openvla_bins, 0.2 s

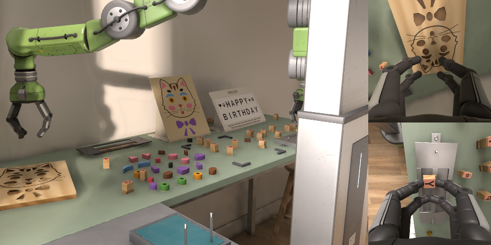R 489 6 1490, -4 98 20, -68 -17 71, 17, tips 18 -16 145, 18 17 145, -18 5 141, -18 -5 141. L -447 28 1065, 0 97 22, -98 5 -20, 34, tips 18 25 147, 18 -25 146, -18 -25 146, -18 25 146. Base. Camera 1170, 0 -98 -22

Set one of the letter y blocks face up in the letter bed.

128 138 127 128 132 129 5 128 128 128 128 128 128 128 128 128 128 128 128 128 128 128 128 128 128 68 128 128 128 128 128 128 128 128 128 128 128 128 128 128 128
